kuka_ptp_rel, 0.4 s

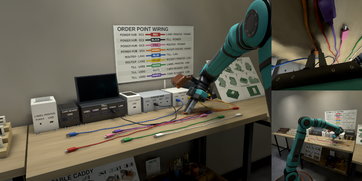R joints 22 19 95 33 81 -119, 774 -162 18, 3 57 -82, -100 6 0, 12. Camera -97 413 330, 93 -32 -19, -34 -94 -5

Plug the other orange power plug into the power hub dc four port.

PTP_REL {A1 -0.05, A2 -0.74, A3 -0.99, A4 0.45, A5 0.47, A6 2.58}
GRIP(0.0)
